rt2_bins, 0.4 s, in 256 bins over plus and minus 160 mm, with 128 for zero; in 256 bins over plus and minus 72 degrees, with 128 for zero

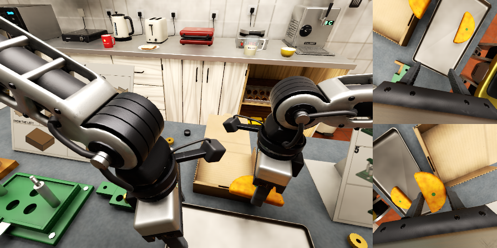R 351 -124 94, 0 -1 -100, 95 -30 0, 54. L 262 35 113, 4 -23 -97, -99 -17 0, 69. Base. Camera 126 10 427, 79 8 -61, 10 -99 0

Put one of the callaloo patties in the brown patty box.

0 184 165 126 128 128 136 137 102 54 113 129 129 140 96 128 128 128
